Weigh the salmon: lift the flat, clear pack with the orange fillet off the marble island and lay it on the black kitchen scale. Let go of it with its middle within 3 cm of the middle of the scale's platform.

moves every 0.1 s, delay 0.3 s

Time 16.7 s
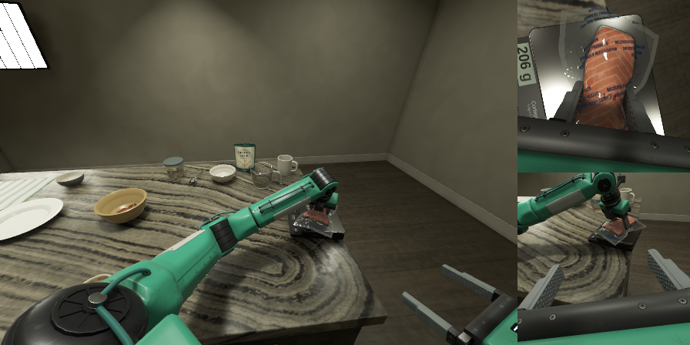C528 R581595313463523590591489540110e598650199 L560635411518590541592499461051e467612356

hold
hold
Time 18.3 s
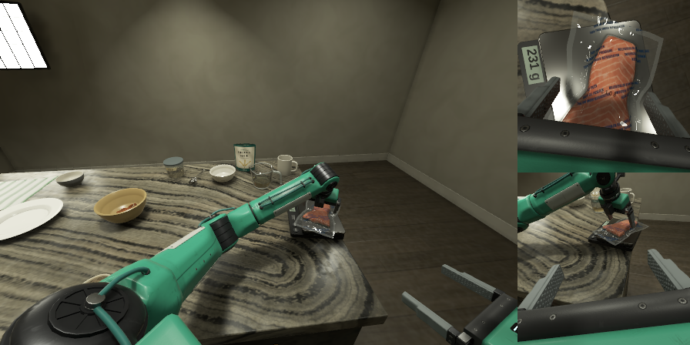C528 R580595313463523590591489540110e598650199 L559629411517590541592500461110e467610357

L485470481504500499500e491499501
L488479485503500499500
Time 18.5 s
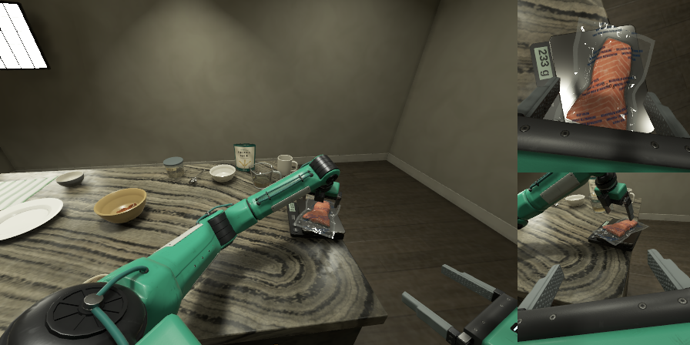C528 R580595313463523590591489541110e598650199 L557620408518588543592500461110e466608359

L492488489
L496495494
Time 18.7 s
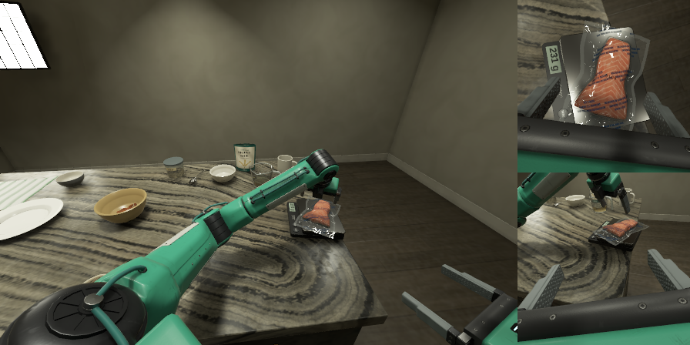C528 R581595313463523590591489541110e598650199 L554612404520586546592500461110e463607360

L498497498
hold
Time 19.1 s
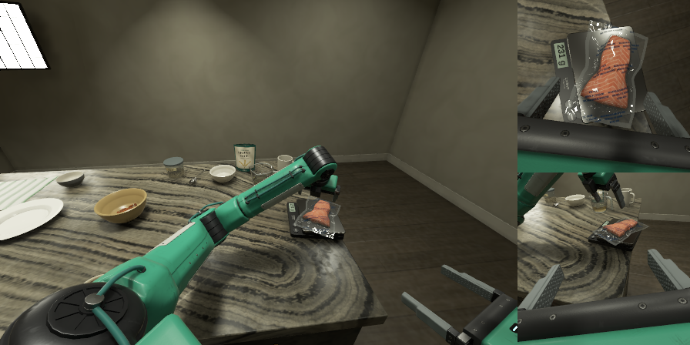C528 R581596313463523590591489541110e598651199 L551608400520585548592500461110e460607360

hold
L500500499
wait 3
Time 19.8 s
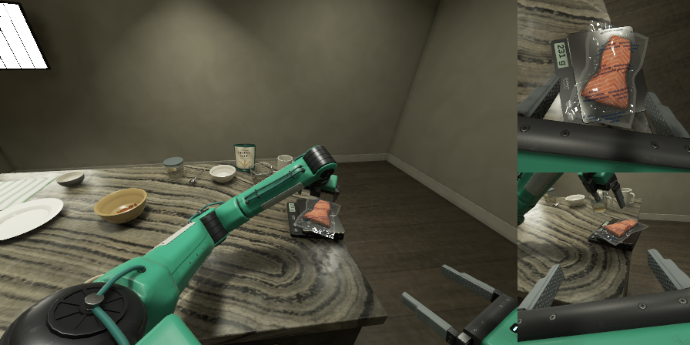C528 R581596313463523590591489540110e598651199 L551608401520585548592500461110e460607360

hold
hold
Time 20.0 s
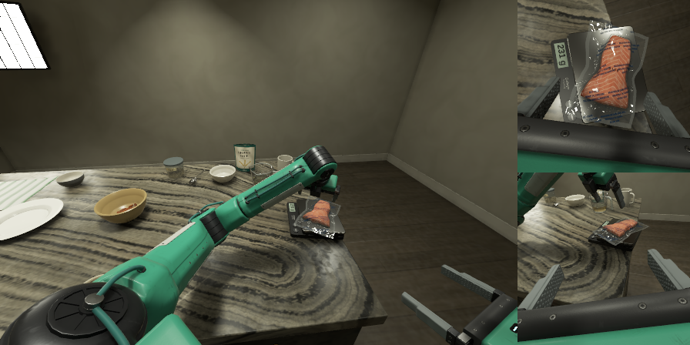C528 R581596313463523590591489540110e598651199 L551608401520585548592500461110e460607360

hold
hold
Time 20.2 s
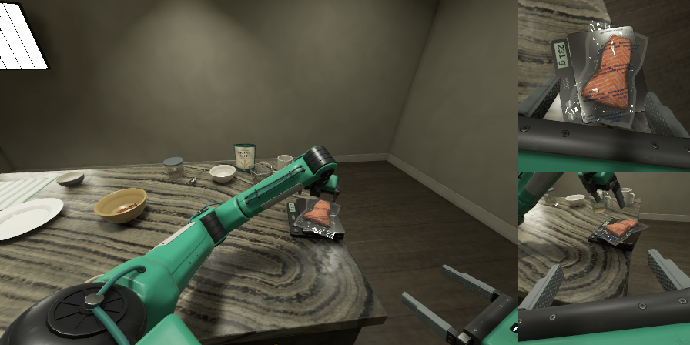C528 R581596313463523590591489540110e598651199 L551608401520585548592500461110e460607360

hold
hold
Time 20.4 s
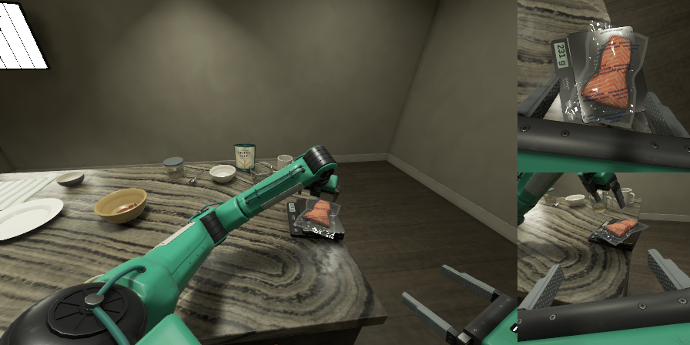C528 R581596313463523590591489540110e598651199 L551608401520585548592500461110e460607360

done
